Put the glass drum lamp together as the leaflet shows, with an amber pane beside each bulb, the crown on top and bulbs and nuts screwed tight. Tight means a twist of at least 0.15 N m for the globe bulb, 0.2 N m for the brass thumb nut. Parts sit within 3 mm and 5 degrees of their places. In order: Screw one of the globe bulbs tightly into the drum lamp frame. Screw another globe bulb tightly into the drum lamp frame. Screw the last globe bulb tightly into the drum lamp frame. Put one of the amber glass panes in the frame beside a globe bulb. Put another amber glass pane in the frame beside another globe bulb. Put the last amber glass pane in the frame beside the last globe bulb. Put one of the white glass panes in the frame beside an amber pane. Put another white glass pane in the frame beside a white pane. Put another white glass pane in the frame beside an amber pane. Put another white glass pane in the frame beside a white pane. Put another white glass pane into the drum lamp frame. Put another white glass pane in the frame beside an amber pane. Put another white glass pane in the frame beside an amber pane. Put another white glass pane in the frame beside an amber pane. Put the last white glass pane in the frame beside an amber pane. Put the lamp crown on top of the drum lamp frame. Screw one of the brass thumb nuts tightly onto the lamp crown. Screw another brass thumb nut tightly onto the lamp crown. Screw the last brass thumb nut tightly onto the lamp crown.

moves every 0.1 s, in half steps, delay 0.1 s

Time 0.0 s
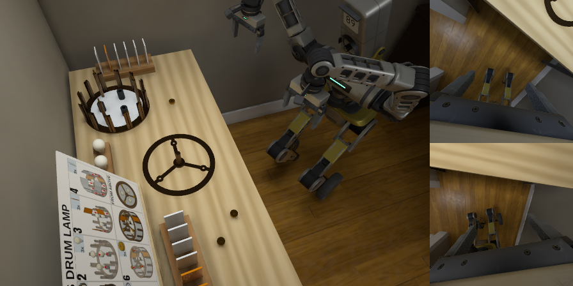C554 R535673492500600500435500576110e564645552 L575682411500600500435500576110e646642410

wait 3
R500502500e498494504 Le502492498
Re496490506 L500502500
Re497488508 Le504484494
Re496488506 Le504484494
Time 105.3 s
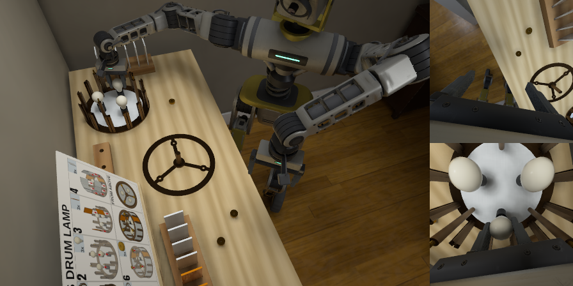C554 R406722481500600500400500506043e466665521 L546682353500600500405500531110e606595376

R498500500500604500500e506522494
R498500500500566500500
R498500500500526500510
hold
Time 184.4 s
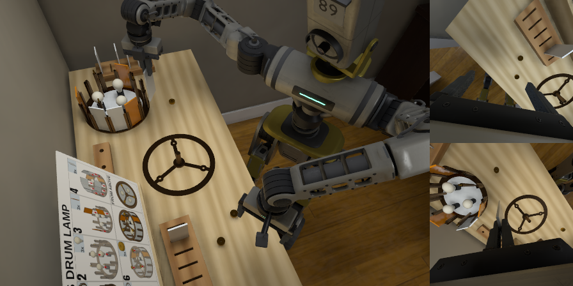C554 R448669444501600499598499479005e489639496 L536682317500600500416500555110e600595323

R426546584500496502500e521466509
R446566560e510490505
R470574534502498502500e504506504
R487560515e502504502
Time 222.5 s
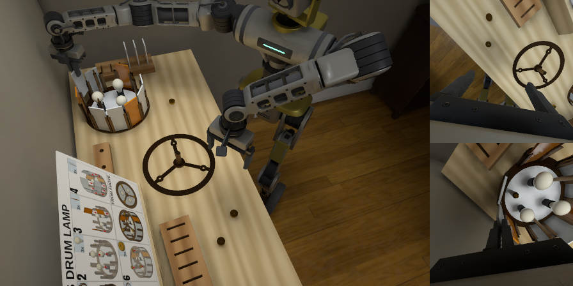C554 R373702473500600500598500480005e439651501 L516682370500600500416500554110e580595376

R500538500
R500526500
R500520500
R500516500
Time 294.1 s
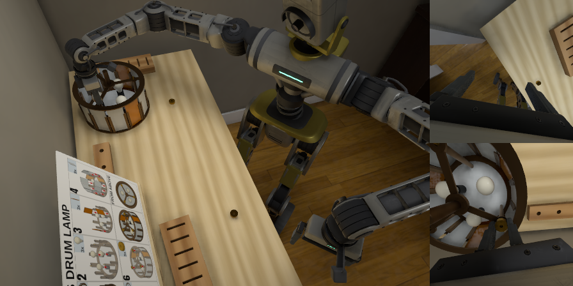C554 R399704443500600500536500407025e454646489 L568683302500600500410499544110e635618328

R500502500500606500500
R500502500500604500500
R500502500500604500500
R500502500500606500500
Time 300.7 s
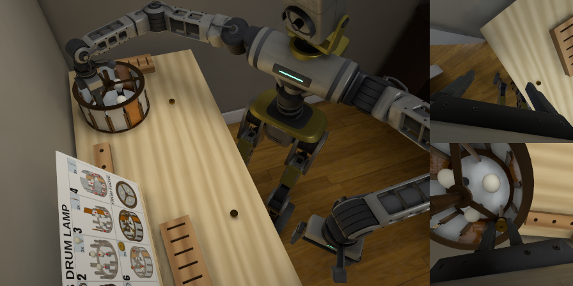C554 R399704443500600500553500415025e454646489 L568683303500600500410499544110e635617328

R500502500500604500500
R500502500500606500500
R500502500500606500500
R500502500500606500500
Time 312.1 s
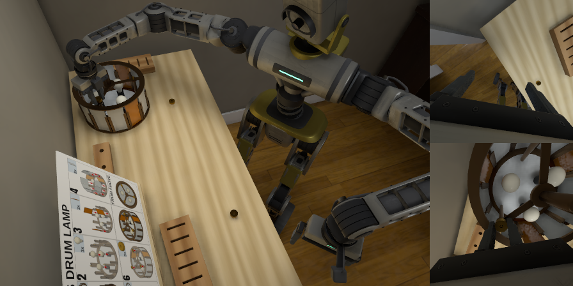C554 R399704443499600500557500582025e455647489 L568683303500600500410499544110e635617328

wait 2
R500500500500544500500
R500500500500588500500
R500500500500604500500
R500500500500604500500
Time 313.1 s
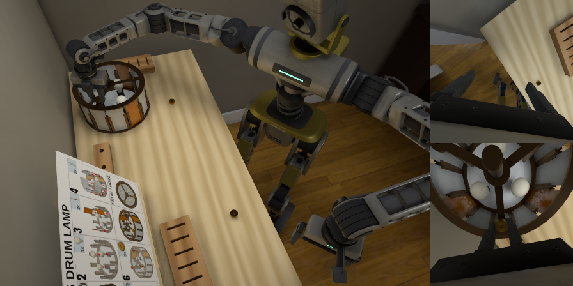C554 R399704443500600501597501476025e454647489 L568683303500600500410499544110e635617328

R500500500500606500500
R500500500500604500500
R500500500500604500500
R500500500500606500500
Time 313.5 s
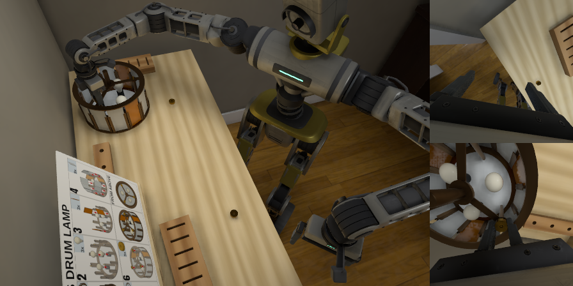C554 R399705443500600501560501420025e454647489 L568683303500600500410499544110e635617328

R500500500500606502500
R500500500500606502500
R500500500500606502500
R500500500500602500500
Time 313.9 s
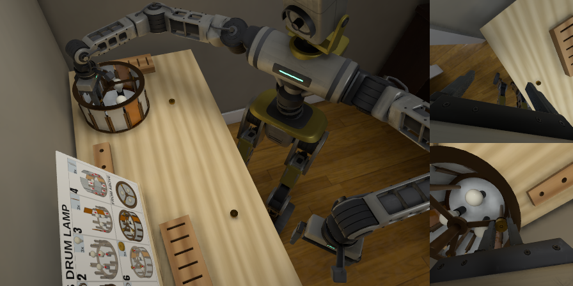C554 R399705443500600501486501401025e454647489 L568683303500600500410499544110e635617328

R500500500500584500500
R500500500500566500500
R500500500500558500500
R500500500500558500500
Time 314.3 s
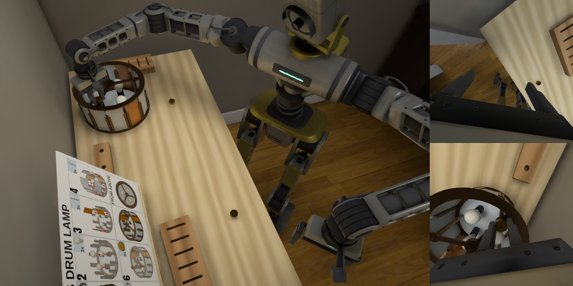C554 R399705443500600501430500429025e454647489 L568683303500600500410499544110e635617328

R500500500500558500500
R500500500500558500500
R500500500500558502500
R500500500500556502500
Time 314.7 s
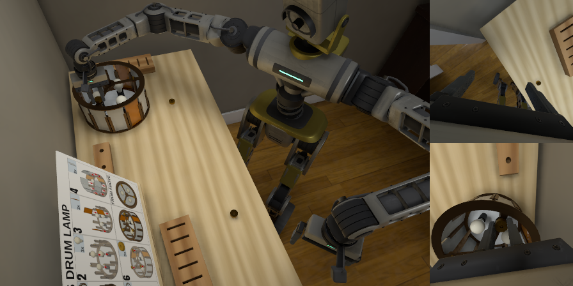C554 R399705443500600500407500462025e454648489 L568683303500600500410499544110e635617328

R500500502500536500500
hold
hold
hold
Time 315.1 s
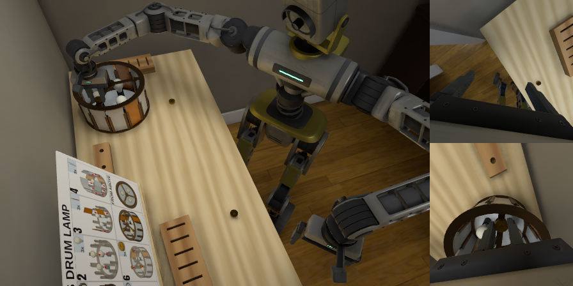C554 R399705443499600500401500487026e454647489 L568683303500600500410499544110e635617328

hold
R500500502500502500510
R500500502500500500500
hold
R500496498
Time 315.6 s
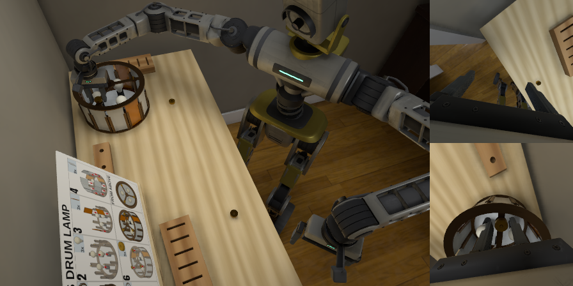C554 R399705444500600500401500487036e455647489 L568683303500600500410499544110e635617328

R500480498
R502460500500496500500
R515446509500480500500
R531442518500462500506
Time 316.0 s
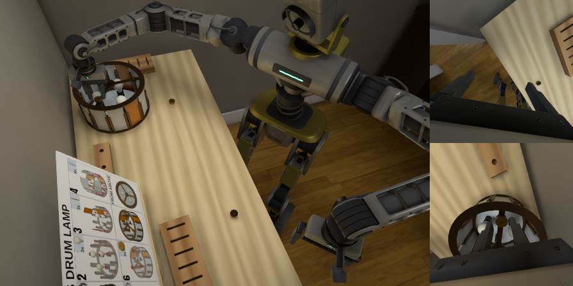C554 R399699443499600500401500484036e455647490 L568683303500600500410500544110e635617328

R546460527500444500500
R556484530500430498500
R560496532500426498500e538454553
R561500534500426498500
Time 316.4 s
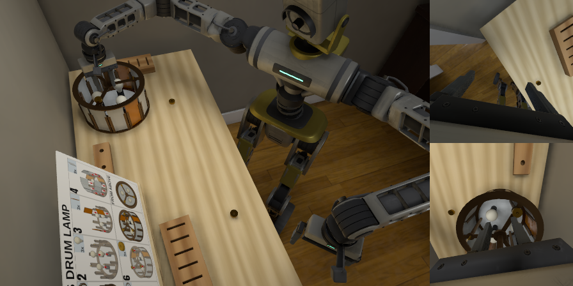C554 R410692449500600501418500443042e460638499 L568683303500600500410499544110e635617328

R559500534500426498500
R561500534500424500500
R560500532500424500500
R560498532500426498500
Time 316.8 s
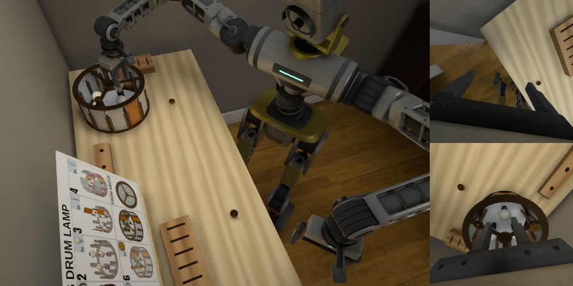C554 R423692457499600500461500408042e469628509 L568683303500600500410499544110e635617328

R559500534500426498500e549476535
R559500534500426498500e551482534
R559500534500424500500
R561500534500424500500
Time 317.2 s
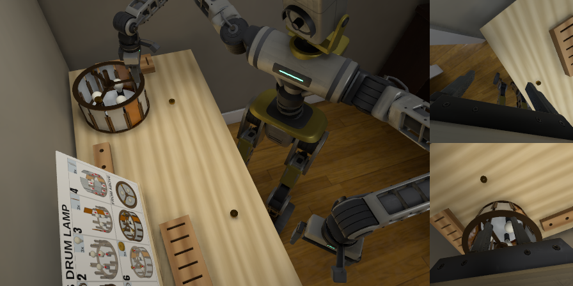C554 R436692464500600500516500401042e480622517 L568683303500600500410499544110e635617328

R560500532500426498500
R558504532500426498500
R559516534500424500500e560498526
R559530534500426500500e558504524
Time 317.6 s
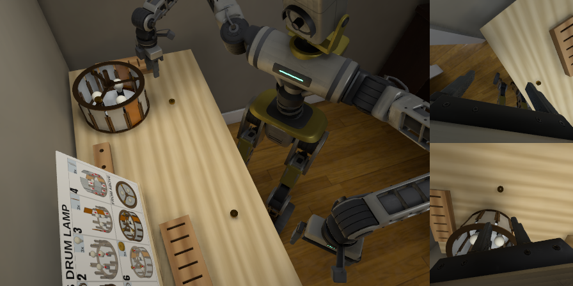C554 R449693471500600500566500425042e493618522 L568683303500600500410499544110e635617328

R554554530500432498500e541504515
R546580525500442498500e519506507
R527602516500464500500e484514499
R513610507500484500500e453524491
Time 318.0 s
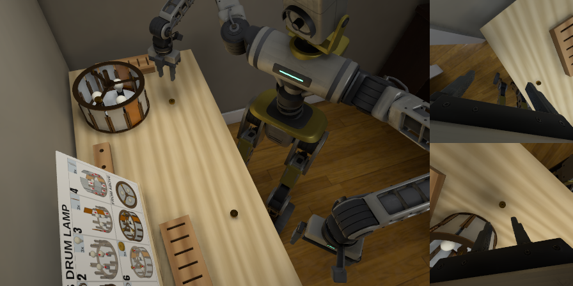C554 R460707477500600500593500463042e502619526 L568683303500600501410499544110e635617328

R504600502e445528488
R502582500e451528486
R500556500
R500532502
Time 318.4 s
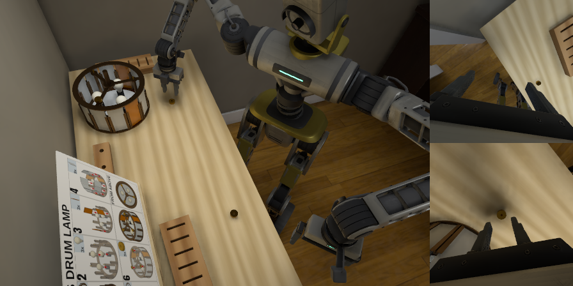C554 R461727477501600500594499467042e491625524 L568683303500600500410499544110e635617328

R500514500
hold
R500500500
hold
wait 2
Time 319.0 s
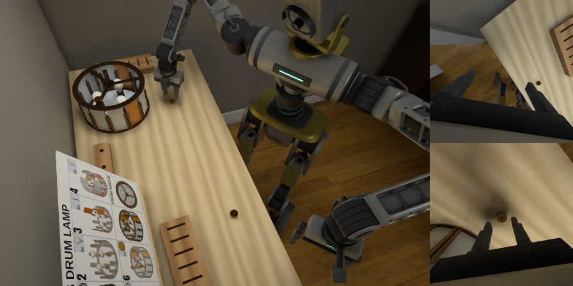C554 R461730477500600500594500467042e488626523 L568683303500600500410499544110e635617328

hold
R500514500e500514500 Le500510502
R502530498
R502538498
R500540500
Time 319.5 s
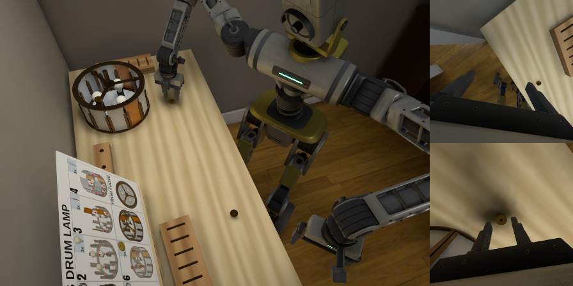C554 R461734477500600500594500467042e488629522 L568683303500600500410499544110e635619329

R500532500
R500520500
R500510500
hold
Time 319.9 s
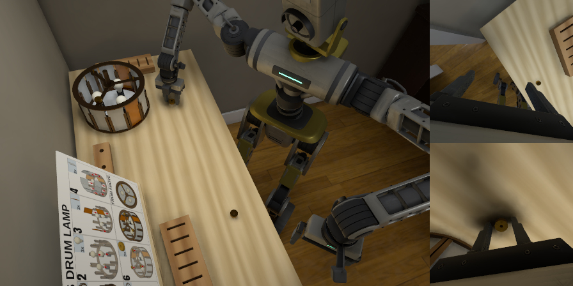C554 R461740477500600500594500467042e483631520 L568683303500600500410499544110e635618329

hold
R500498500500500500460
R500498500500500500460
R500500500500500500473
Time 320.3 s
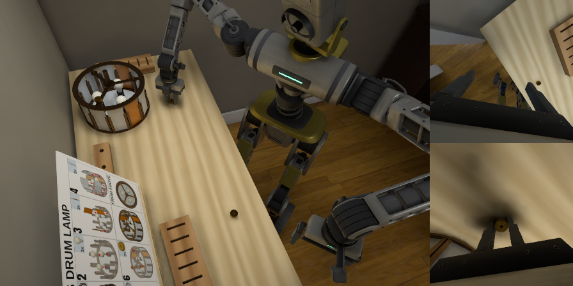C554 R461740477500600500594500467026e483631520 L568683303500600500410499544110e635618329

hold
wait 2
R500480500
R500456500
R500432500e546474521
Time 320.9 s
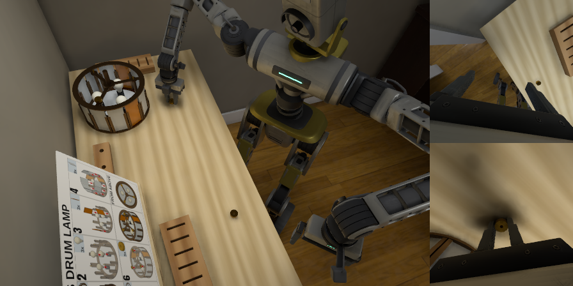C554 R461739477500600500594500467026e484631520 L568683303500600500410500544110e635618329

R500418500e554472520
R500412500e555468518
R500412500e553470512
R496412500500494500500e547472507
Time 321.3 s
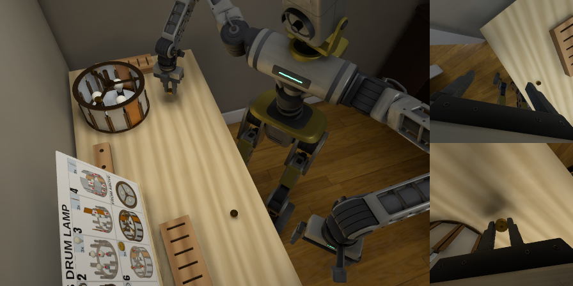C554 R461722477500600500594500467026e494624525 L568683303500600500410500544110e635618329

R490414499500488500500e538480505
R474420498500472500500e518492503
R456430497500456498500e496502500
R440448496500440498500e471510494
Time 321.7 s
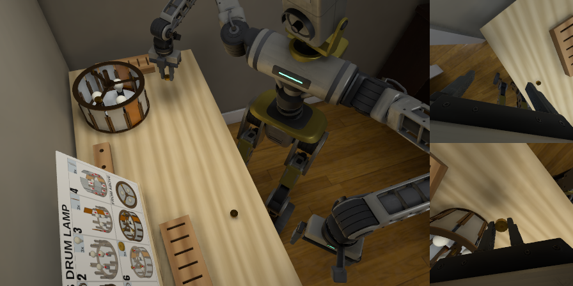C554 R458703477500600500597500477026e503620526 L568683303500600500410499544110e635618329

R429468493500428500500e455520491
R423484494500424502500
R423494494500424502500
R427500495500426500500
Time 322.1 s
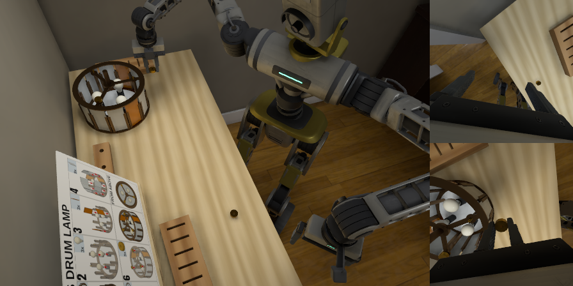C554 R444695476500600500596500527026e494623524 L568683303500600500410499544110e635618329

R431502495500428500500
R443506494500440502500
R456510497500454502500
R474516500500472502500
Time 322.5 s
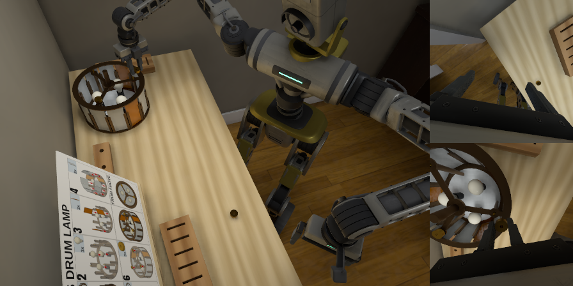C554 R429696475500600500571500571026e484627520 L568683303500600500410499544110e635618329

R490520501
R498514500500498500500
hold
hold
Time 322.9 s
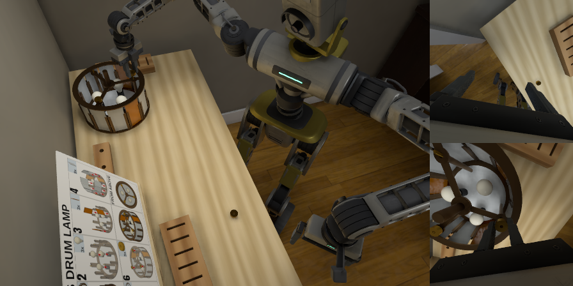C554 R426699475500600500561500579026e481629518 L568683303500600500410499544110e635618329

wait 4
R500502500
R500506498
R500510498
R500510500
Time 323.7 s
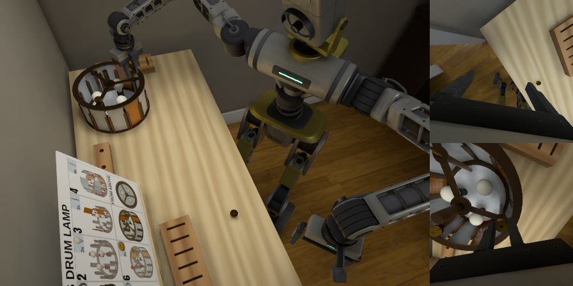C554 R426700474500600500561500579026e481629518 L568683303500600500410499544110e635618329

R500510500
R500510500
R500510500
R500510500
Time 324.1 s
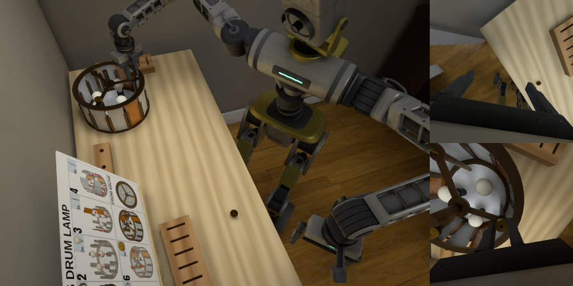C554 R426702474500600500561500579026e480629518 L568683303500600500410499544110e635618329

R500510500
R500508500e500508502
R500508500
hold
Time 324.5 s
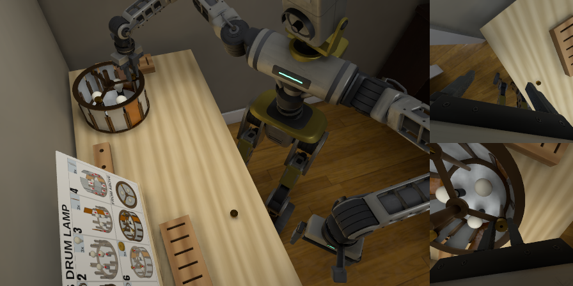C554 R426703474500600500561500579026e480629518 L568683303500600500410499544110e635618329

R500500500
hold
hold
hold
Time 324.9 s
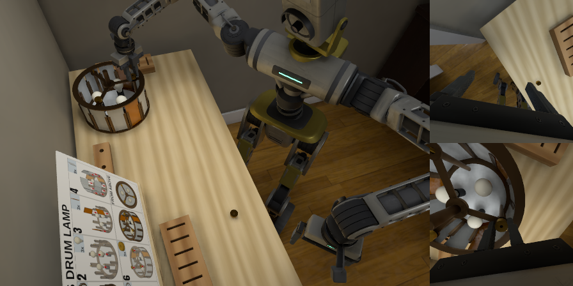C554 R426703474500600500561500579026e480630518 L568683303500600500410499544110e635618329

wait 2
R500500500500542500500
R500500500500586500500
R500502500500602500500
R500502500500604500500e500498500
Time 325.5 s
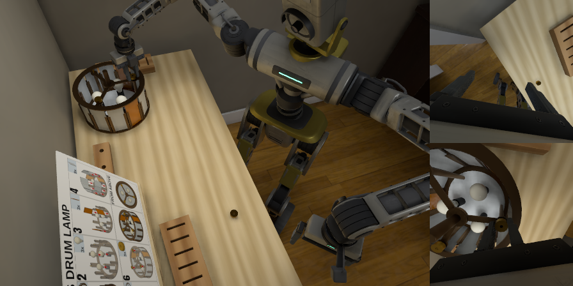C554 R426703474500600500583500556026e480629518 L568683303500600500410499544110e635618329

R500502500500604500500
R500502500500604500500
R500502500500604500500
R500502500500604500500e500496498
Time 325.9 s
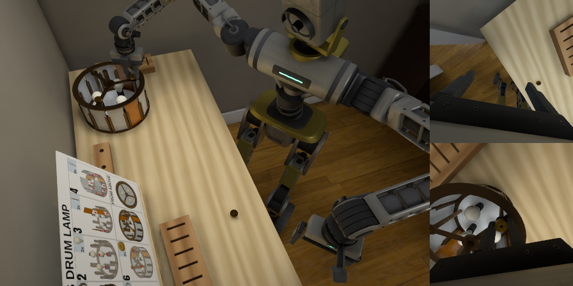C554 R426703474500600500598500483026e480628517 L568683303500600500410499544110e635618329

R500502500500604500500
R500502500500604500500
R500502500500604500500e498498498
R500502500500604500500
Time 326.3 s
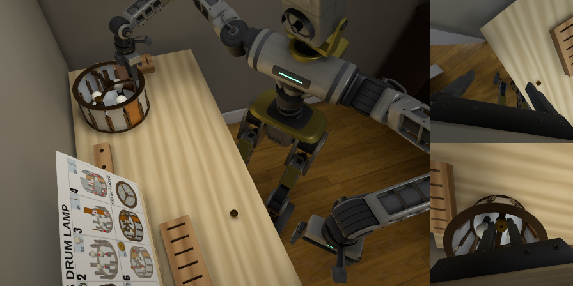C554 R426703474500600500558500418026e480626517 L568683303500600500410499544110e635618329

R500502500500604500500
R500502500500604500500e498494496
R498502500500604500500
R498502500500604500500
